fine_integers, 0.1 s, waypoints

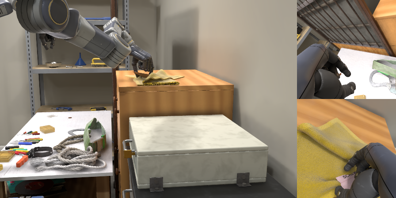R 670 -58 1068, 16 7 -99, 46 -89 1, 21, tips 16 22 124, 15 72 125, 6 44 67, -10 41 60, -21 41 54. L 512 391 1185, 14 1 -99, -99 -9 -14, 4, tips 15 -33 124, 16 -60 125, 6 -43 75, -10 -40 66, -21 -39 60. Camera -420 -944 1236, 77 61 -19, 62 -79 0
67037,-5811,106795,-30063,-7398,-2633,2080,1582,2218,12419,1518,7196,12505,647,4400,6697,-1001,4092,5973,-2112,4062,5383,51168,39069,118550,-22406,20491,-1504,375,1522,-3305,12396,1556,-6033,12501,582,-4328,7475,-958,-4001,6593,-2096,-3896,5953

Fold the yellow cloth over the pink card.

67192,-5798,108299,-30035,-7640,-2679,3128,1482,1218,12419,1518,8096,12505,647,4400,7297,-1039,4129,6065,-2012,3862,5683,51101,39128,118566,-22408,20488,-1505,379,1519,-3284,12400,1524,-6084,12505,667,-4297,7332,-961,-3994,6578,-2159,-3885,5951
